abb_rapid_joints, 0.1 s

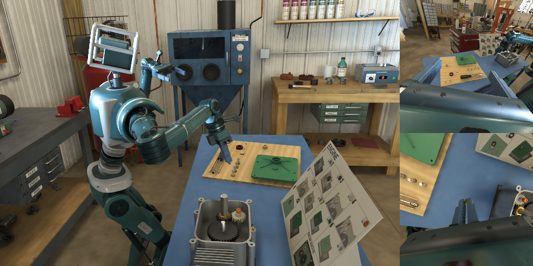R joints 75 106 -62 136 -96 92 39, 297 -444 175, 23 -24 -94, -18 -96 20, 6. L joints 47 40 6 132 -81 82 -3, 366 146 391, 40 -88 -24, -91 -39 -12, 110. Torso joints 392. Base. Camera -262 -1282 682, 44 82 -37, 88 -48 -4
T_ROB_R: MoveAbsJ [75.1,106.3,-62.3,135.7,-96.3,91.8,38.9], vmax, fine, tool0;
T_ROB_R: g_MoveTo 6.5;
T_ROB_L: MoveAbsJ [47.1,39.6,6.2,131.8,-80.8,82.3,-2.8], vmax, fine, tool0;
T_ROB_L: g_MoveTo 110.0;
Set_torso [392.0];
Set_base [0.0,0.0,0.0];

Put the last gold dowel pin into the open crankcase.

T_ROB_R: MoveAbsJ [77.6,116.4,-65.3,134.4,-90.4,92.3,28.6], vmax, fine, tool0;
T_ROB_R: g_MoveTo 0.0;
T_ROB_L: MoveAbsJ [46.8,39.6,6.2,132.0,-80.9,82.2,-2.9], vmax, fine, tool0;
Set_torso [393.0];
Set_base [0.0,0.1,0.0];
